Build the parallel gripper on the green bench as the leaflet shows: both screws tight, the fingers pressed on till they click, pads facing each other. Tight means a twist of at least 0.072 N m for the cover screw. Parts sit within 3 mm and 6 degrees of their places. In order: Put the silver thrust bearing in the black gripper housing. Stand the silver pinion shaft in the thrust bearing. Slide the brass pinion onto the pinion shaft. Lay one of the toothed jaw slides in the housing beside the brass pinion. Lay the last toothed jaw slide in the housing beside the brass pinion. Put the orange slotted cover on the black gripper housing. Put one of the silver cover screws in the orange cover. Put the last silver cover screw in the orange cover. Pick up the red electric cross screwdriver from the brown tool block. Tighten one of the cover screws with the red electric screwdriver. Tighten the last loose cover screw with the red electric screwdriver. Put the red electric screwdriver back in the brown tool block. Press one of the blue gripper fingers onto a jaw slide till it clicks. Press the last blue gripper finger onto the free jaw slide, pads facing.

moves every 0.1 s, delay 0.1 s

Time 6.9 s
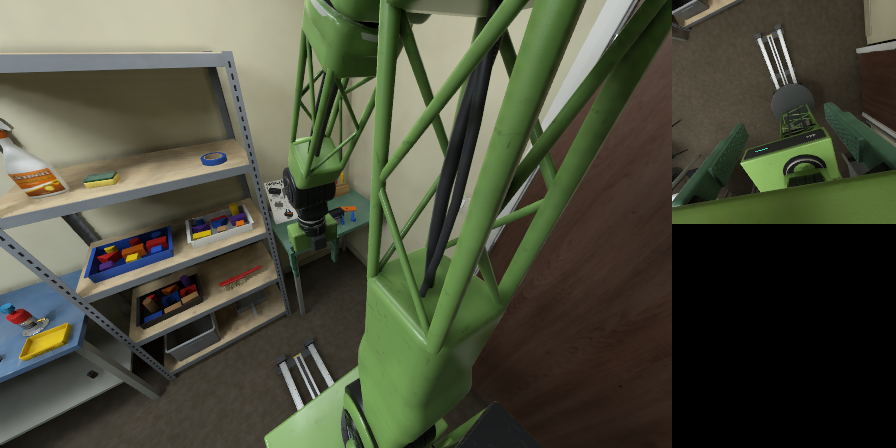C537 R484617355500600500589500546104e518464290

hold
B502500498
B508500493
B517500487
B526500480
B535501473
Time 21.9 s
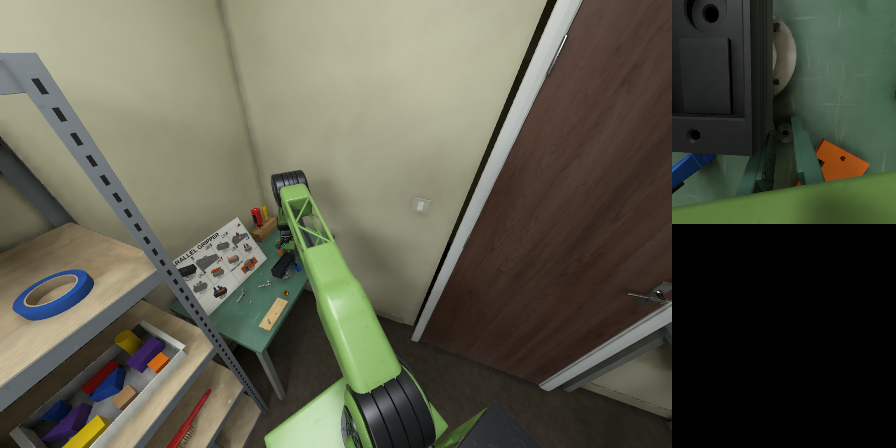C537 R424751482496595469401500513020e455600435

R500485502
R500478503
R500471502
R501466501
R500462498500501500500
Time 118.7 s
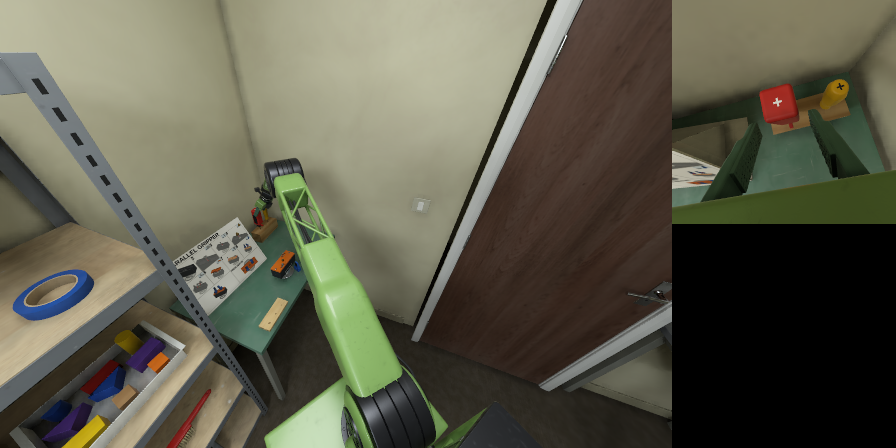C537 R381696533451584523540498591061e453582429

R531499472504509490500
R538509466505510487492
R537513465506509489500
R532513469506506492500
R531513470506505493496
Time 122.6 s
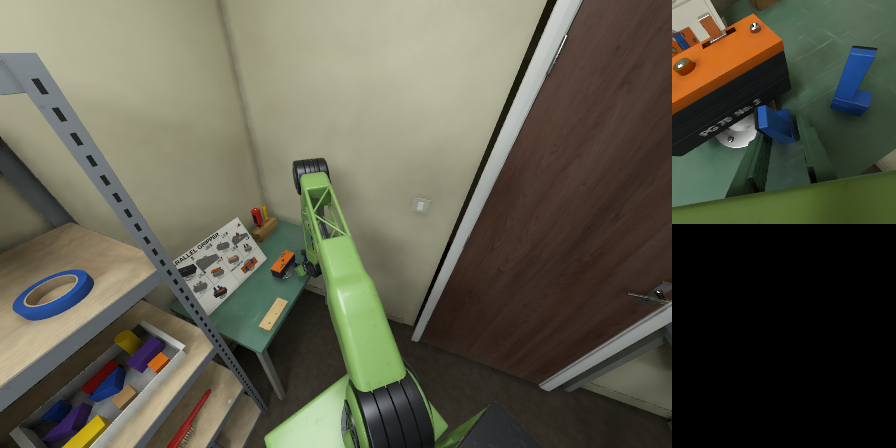C537 R441747468444564552568500573032e475591440

hold
R500500500500500500478
R500500500
hold
hold
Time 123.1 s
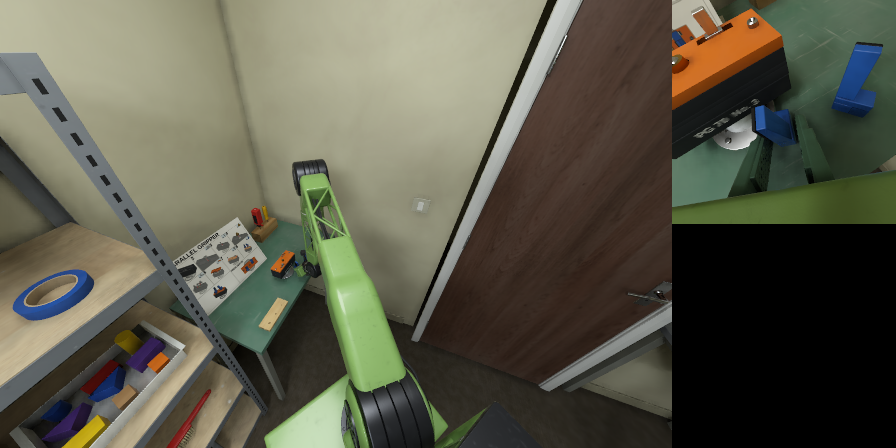C537 R441747468444564552568500573020e475591440

hold
hold
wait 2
R501497499
R502493498
R504484496
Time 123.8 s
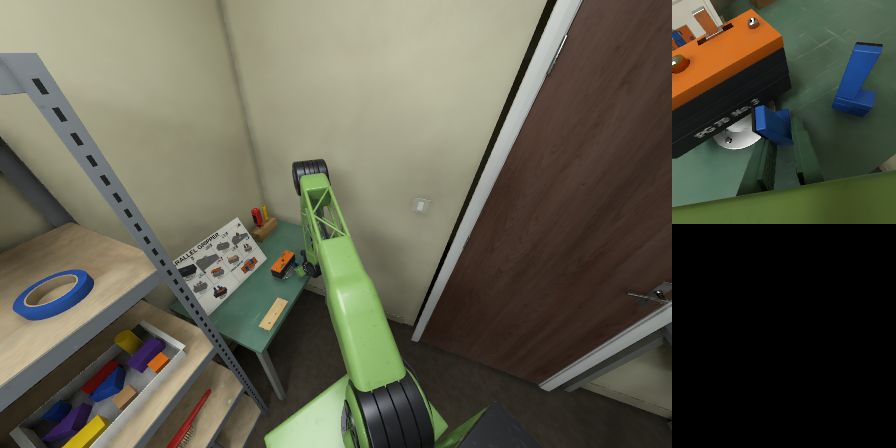C537 R441747467444564552568500573019e475590440

R504476495499498501500
R503464495498495501500
R501456496498493502500
R492453499498489502500
R482456504499486501500
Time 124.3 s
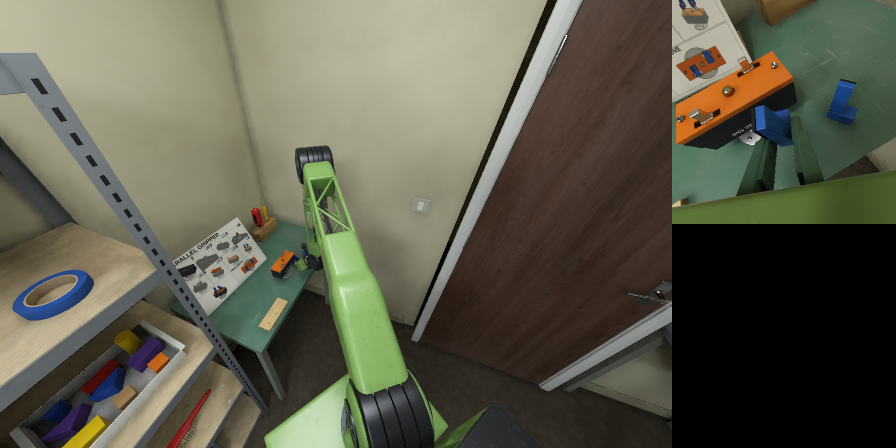C537 R442729465439564546562503578019e481570435

R471466509500484500500
R465478512502485499500
R468490512502488499500
R476498509502491499500
R487502505
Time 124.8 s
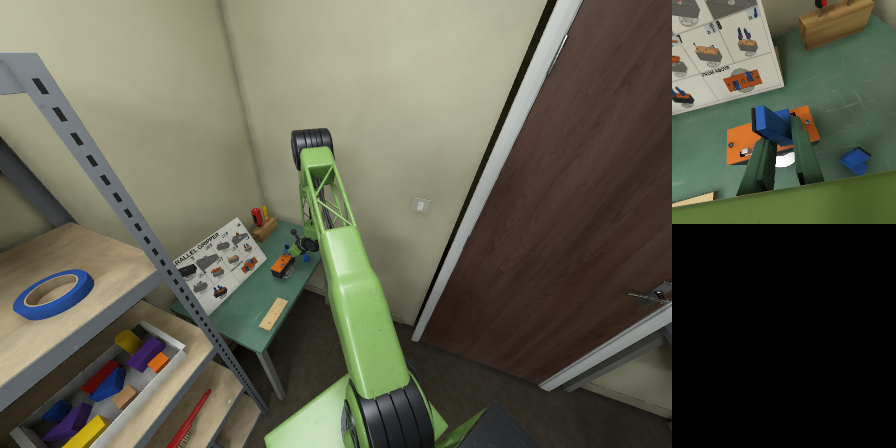C537 R427716470430564530541501591019e477562429

R495504502
hold
R500500500500499500500
hold
hold
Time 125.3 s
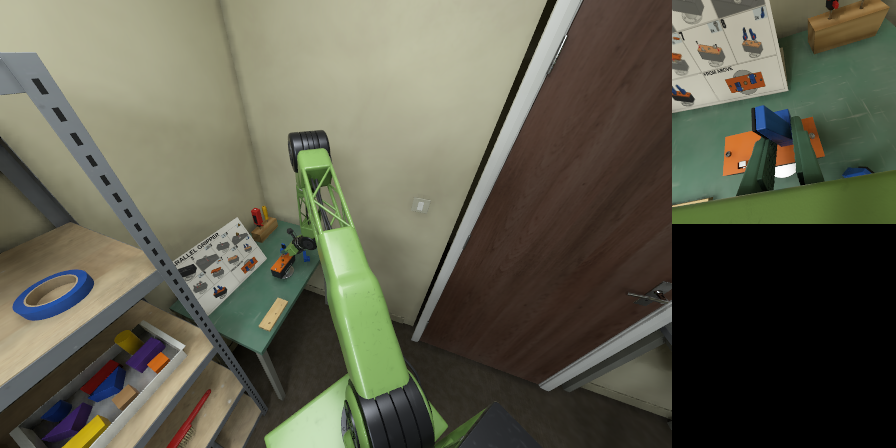C537 R424717471429565529538500593019e476563430

hold
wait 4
R500502500
R500504501
R500506501
R500506500
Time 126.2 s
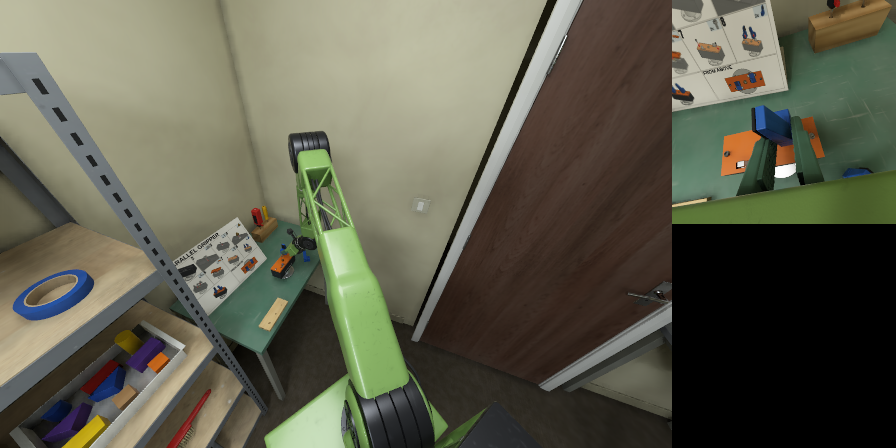C537 R424719471429565529538500593019e476565430

R500506500
R500506500
R500507500
R500507500
R500507500
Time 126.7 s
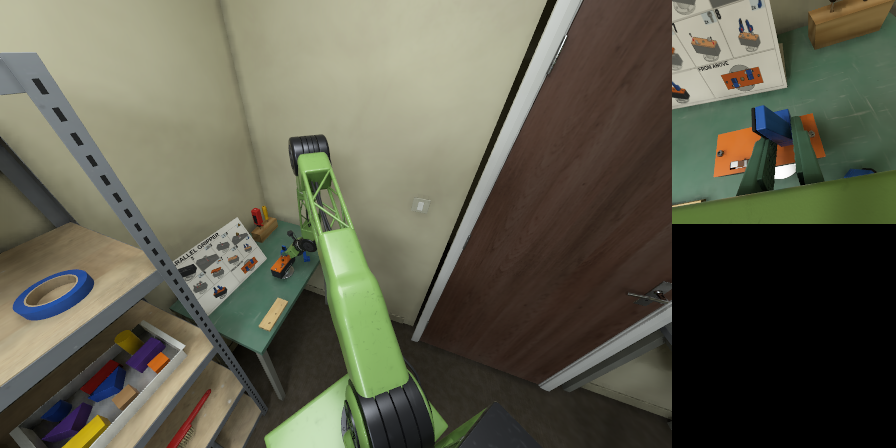C537 R424722471429565529538500593019e476568432

R500506500
R500504500
R500504500
hold
hold
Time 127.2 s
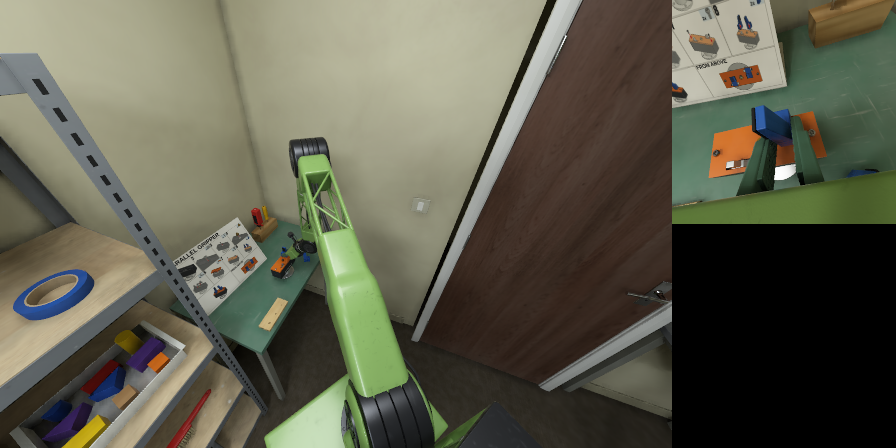C537 R424723471429564529538500593019e476569433

R500502500
R501501500
R501500499
R501499499
R501498499
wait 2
R501499500
hold
R501499501
hold
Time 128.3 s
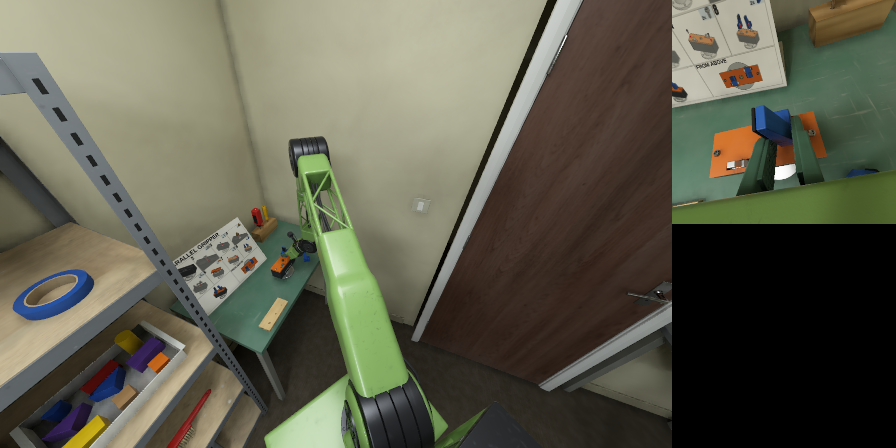C537 R424723471429564529538500593019e476569432

hold
hold
R501500499
R501500499500500500514
R502501499500500500509
hold
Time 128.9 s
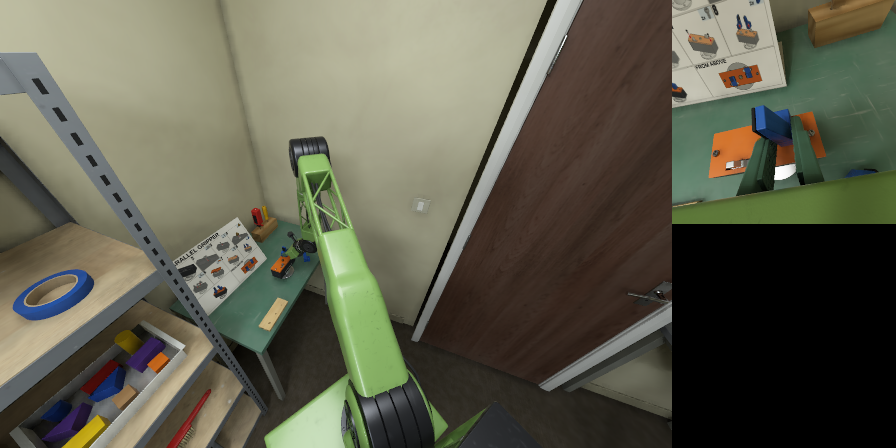C537 R424723471429564529538500593022e476569432

hold
hold
hold
R502498499
R505495497
R511490495
